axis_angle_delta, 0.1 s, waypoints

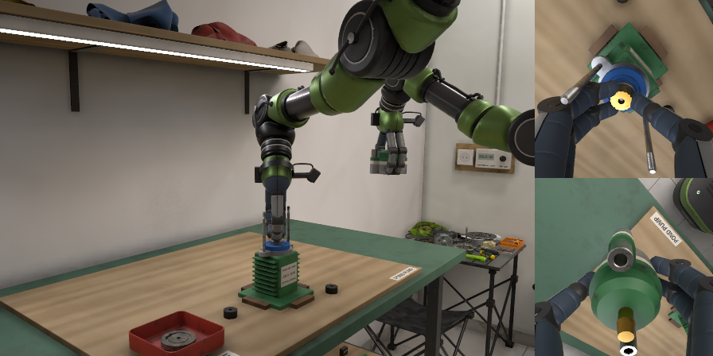R 593 -372 248, 0 0 -100, -75 66 0, 49, tips 0 -33 145, 12 33 146, -12 33 146. L 639 7 143, 4 -6 -100, -66 74 -7, 9, tips 0 14 144, 12 -13 146, -12 -12 145. Base. Camera 60 715 366, 64 -76 -12, -76 -65 0

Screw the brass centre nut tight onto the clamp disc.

right position: -0.1 0.0 0.1; rotation: 0.16 0.24 0.96 0.8; gripper: 3.4; thumb: 0.0 2.2 -0.6; index: 0.0 -1.9 -0.5; middle: 0.0 -1.9 -0.5
left position: 0.0 0.0 0.0; rotation: -0.84 0.28 -0.46 0.1; gripper: 0.0; thumb: 0.0 -1.4 -0.6; index: 0.0 1.0 -0.4; middle: 0.0 0.9 -0.3
base: 0.0 -0.1 0.0
